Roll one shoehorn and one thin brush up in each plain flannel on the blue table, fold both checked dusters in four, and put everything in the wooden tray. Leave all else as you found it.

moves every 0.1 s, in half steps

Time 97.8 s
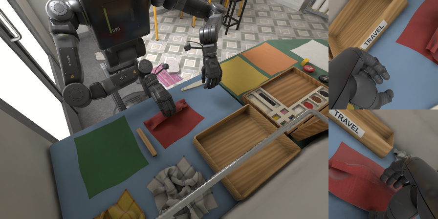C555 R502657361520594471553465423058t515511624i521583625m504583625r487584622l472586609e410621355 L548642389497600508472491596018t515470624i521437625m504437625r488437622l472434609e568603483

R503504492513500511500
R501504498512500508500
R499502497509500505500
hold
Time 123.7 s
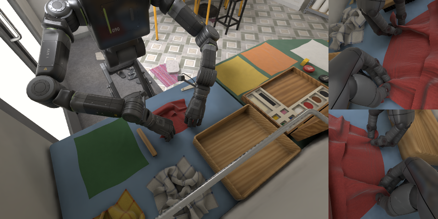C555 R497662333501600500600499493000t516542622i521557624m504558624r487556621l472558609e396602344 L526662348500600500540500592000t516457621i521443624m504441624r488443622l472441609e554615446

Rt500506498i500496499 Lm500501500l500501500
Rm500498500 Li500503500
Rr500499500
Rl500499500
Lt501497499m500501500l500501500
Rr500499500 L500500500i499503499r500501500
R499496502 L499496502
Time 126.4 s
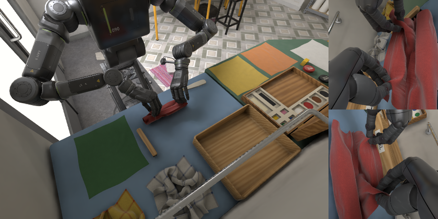C555 R485645351525587458596472500000t516542623i521557625m504557625r487552622l473554609e374608350 L516645367526587458544528585000t516456622i521443625m504444624r488447622l472445609e558621472

R496498507 L496498505
hold
hold
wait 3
L501500503
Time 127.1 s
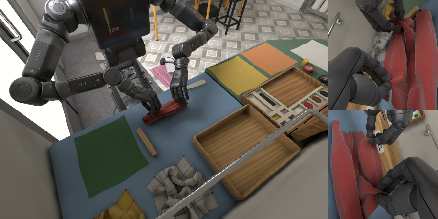C555 R485645351526587457596471500000t516542623i521557625m504557625r487552622l473554609e373608350 L516645367526587458544528585000t516456622i521443625m504444624r488447622l472445609e558621472

hold
hold
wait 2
R499500502e497516508
Re497538520
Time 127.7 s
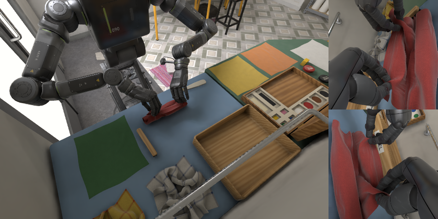C555 R485645351526587457596471500000t516542623i521557625m504557625r487552622l473554609e373609351 L516645368526587458544528585000t516456622i521443625m504444624r488447622l472445609e558621473

Re496552530
Re498554535
Re500554536
Re503556539
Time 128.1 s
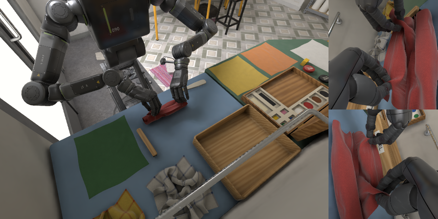C555 R485645351526587457596471500000t516542623i521557625m504557625r487552622l473554609e373620357 L516645368526587458544528585000t516456622i521443625m504444624r488447622l472445609e558621473

Re507556542
Re508552543
Re507534530
hold
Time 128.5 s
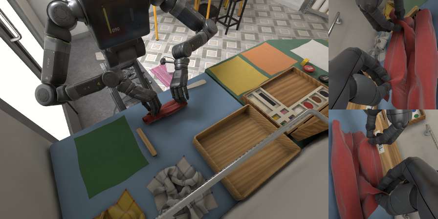C555 R485645351526587457596471500000t516542623i521557625m504557625r487552622l473554609e374630365 L516645368526587458544528585000t516456622i521443625m504444624r488447622l472445609e558621472

hold
L499500502498500499500
R496500507496500499500 L496500507496500499500
R491502514493500496500 L491502514493500496500
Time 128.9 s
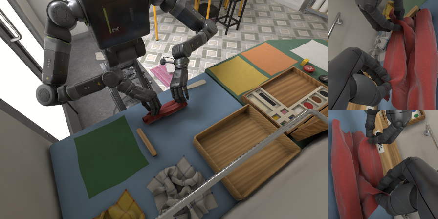C555 R485645351526586456596471500000t516542623i521557625m504557625r487552622l473554609e374631366 L516646368526586457544529585000t516456622i521443625m504444624r488447622l472445609e558621473

R489506520489500494500 L487504521491500495500
R486508523488500492500 L485506526489500494500
R485510525486500491500 L485508526487500494500
R485510525486500493500 L485510526486500491500
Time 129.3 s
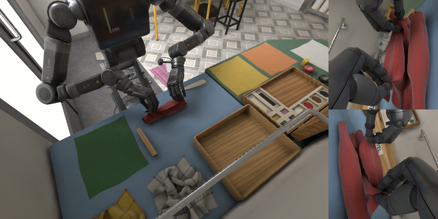C555 R483647355530582451594467502000t516542623i521557625m504557625r487552622l473554609e369634372 L513647372529582452545533583000t516456622i521443625m504444624r488447622l472445609e555625479

R486512523487500494500 L485510525486500491500
R486512523488500492500 L485512525486500491500
R487514521486500491500 L485514525488500492500
R488516521486500493500 L485516525488500492500
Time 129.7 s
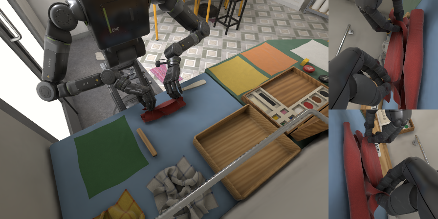C555 R480649359535575443592462506000t516542623i521557625m504557625r487552622l473554609e364637379 L510649377534575444548538579000t516456622i521443625m504444624r488447622l472445609e551629487

R488518521487500494500 L487518521486500493500
R489520520489500494500 L487520519487500494500
R490520516491500495500 L490522518489500494500
R492518512491500495500 L491518514491500495500
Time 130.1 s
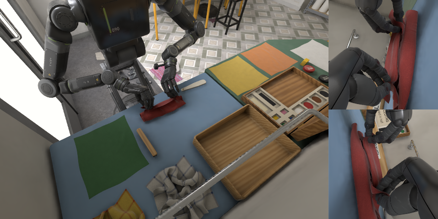C555 R478653363538568437590458509000t516542623i521557625m504557625r487552622l473554609e359640388 L508652381538568437550542576000t516456622i521443625m504444624r488447622l472445609e546633495

R495514509 L492516510495500496500
R496514505496500499500 L496512505497500497500
R497512501 L499506502
R501506498500500500500
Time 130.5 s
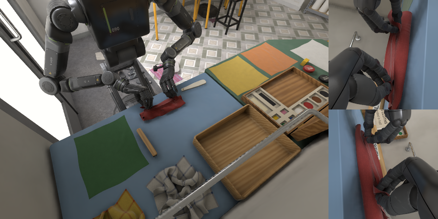C555 R476655365540564434589456511000t516543623i521557625m504557625r487552622l473554609e358641393 L506656383540564435551544574000t516456622i521443625m504444624r488447622l472445609e542635498

L501500498
hold
hold
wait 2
L504500495
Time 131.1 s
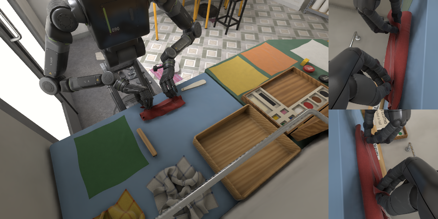C555 R477655365540564434589456511000t515543622i521557625m504557625r487552622l473554609e358641393 L506656383540564435551544574000t516456622i521443625m504444624r488447622l472445609e542635498

hold
hold
hold
hold
hold
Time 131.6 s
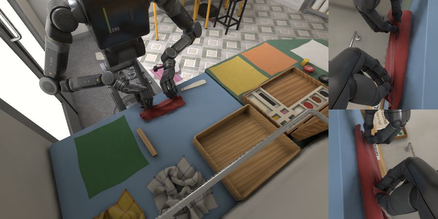C555 R477655365540564434589456511000t515543622i521557625m504557625r487552622l473554609e358641393 L507656383540564435551544574000t516456622i521443625m504445624r488447622l472445609e543635498

R495498502504500501500t501506498i500494498l500501500 L498498506502500501500t500496498i499505498
R489496507505500504500t500499500i500499499m500502500r500506500l499506500 L497498514505500504500t500503501i499500500m500496501r500495500l500495501
R486496510507500504500t500489502i500506500m500508501r500508500l500508500 L496498518507500504500t499513502i500493500m500491501r500492500l499490501
R488498511507500504500t499484502i500510500m500510501r500513500l500510500 L496500518507500504500t500517502i500490500m500489501r500487500l500488500
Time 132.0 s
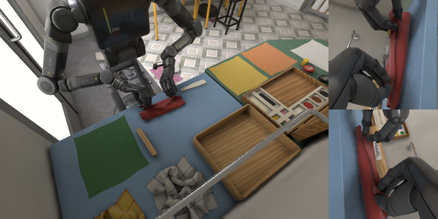C555 R474655367539567437590457510008t515538623i521560625m504561625r487558621l472560609e356640392 L506656386538567437550542576008t515463623i521440625m504439625r488442622l472439610e544634499

R490500509509500505500t500485501i500510500l500507500 L495500513507500504500i500490501r500489500
R491500508509500505500r500508500l500508500 L496500511509500505500t500508501l501493499
R492500506509500505500t500497500i500502500 L499500510509500505500
R492500504507500504500 L499498508507500504500
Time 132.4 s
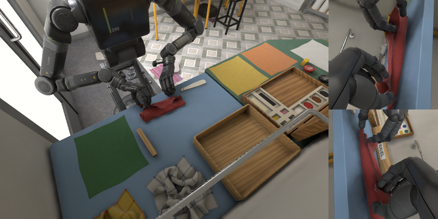C555 R472655369536572441591460508027t515526624i521568625m504567626r487568621l473569609e355638391 L505656389536572441548540578026t515474624i521432626m504433625r488433622l472430609e545632500

R493498502507500504500 L500498506507500504500e515488494
R493498502507500504500 L502498507508500503500
R493498502509500505500 L502498505508500503500
R493498502509500505500 L500496506509500505500
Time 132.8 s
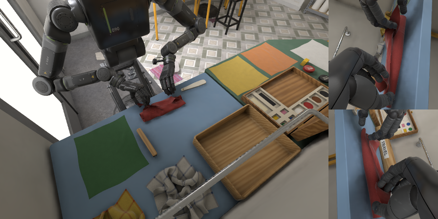C555 R470655370534576445593463505026t515526624i521568625m504567626r487568621l473569609e355637388 L505656390534576444547537580027t515474625i521432626m504433625r488432622l472430609e548630499

R496496501507500504500 L502494505509500505500
R496496501507500504500 L505494504507500504500
R496496499508500503500 L503496503507500504500
R497496497508500503500 L504494501507500504500
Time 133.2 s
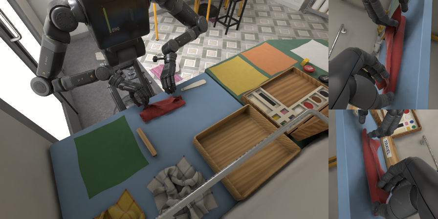C555 R469655370532579448594465504026t515526624i521568625m504567626r487568621l473569609e355636386 L505655392532579448546535582027t515474625i521432626m504433625r488432622l472430609e550627498

R497496497
hold
hold
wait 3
R503502497
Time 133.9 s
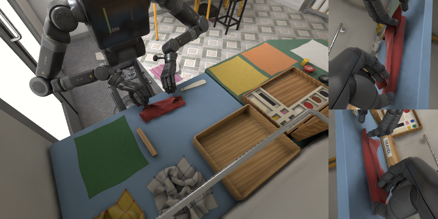C555 R469654370531581450594466503026t515526624i521568625m504567626r487568621l473569609e354635385 L506655392531581450546534582027t515474625i521432626m504433625r488432622l472430609e551627497

hold
R501500496
hold
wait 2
R496490494504500506500t500495500i500505500m500505500r500505500l500506500 L504488499504496506500t500504500i500496500m500495500r500495500l500496500
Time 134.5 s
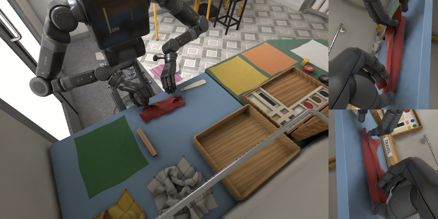C555 R469655370531581450594466503026t515526624i521568625m504567626r487568621l473569609e355635385 L506655392531581450546534582027t515474625i521432626m504433625r488432622l472430609e551627497

R489480490509498510500t500492500i500508500m500508500r500508500l500508500 L508476501511494512500t500510500i500490500m500489500r500489500l500491500
R484470484514496513500i500507500 L513466498516490516500t500515500i500485500m500484500r500488500l501488500
R481466481518496515500 L512464496517486518500t500518500i500483500m500482500r500486500l501485500
R480468478519494513500 L511468491517484518500t500519500i500482500m500482500r500483500l500485499
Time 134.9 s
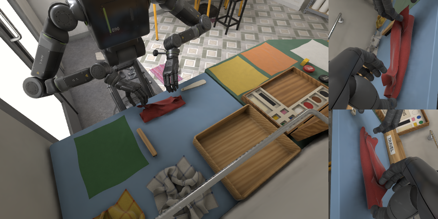C555 R467650368526586456596473503041t515519624i521575625m504574626r487575622l473577609e355629375 L507650392526587458538531587050t515485625i521421626m504420625r488422622l473420609e554624493

R480474478520492511500 L508474488517482518500i500487500m500487500r500484500l500489498
R481478475520490509500 L508478484517480518500
R483478471523488508500 L507480479515480518500l500496498
R486480466523486508500 L508482471513478517500
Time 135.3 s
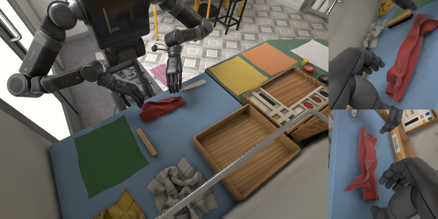C555 R462645363520594472598480506042t515518624i521575625m504575626r487576622l473577609e352617366 L509645389517595473520524595081t515501625i521405626m504405625r487404622l473406607e555625484

R490480461523486506500 L509484467513476517500
R493482458523484506500 L510486463516476516500l500501501
R496484456523484506500 L511486462514476515500
R500486456521484505500 L510488459514474513500l500501501
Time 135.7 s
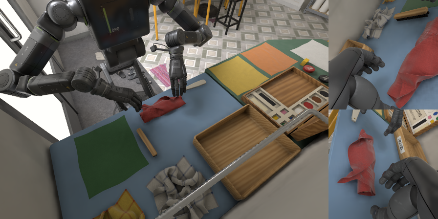C555 R460642354518598490598484514042t515518624i521575625m504575626r487576622l473577609e352608361 L511642382509598485501515599082t515501625i521405626m504405625r487404622l473405607e552628471

R503488454519482506500 L510492459515474512500l500499500
R505490455515482505500 L510494457515474512500e485498433
R507492456511482506500 L510498457516476510500
R511494455505482504500 L509502450520474509500
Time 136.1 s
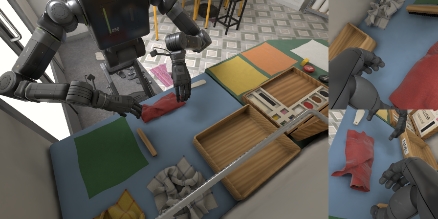C555 R461640346515599502596485523042t515518624i521575625m504575626r487576622l473577609e359608356 L512641375503600496484505599082t515501625i521405626m504405625r487404622l472404607e549628457

R513496456501482504500 L509508444522472510500
R516498453498482506500 L509516437524470510500
R519498450497482508500 L509524437523470508500
R523500445495480509500 L506530445521476507500
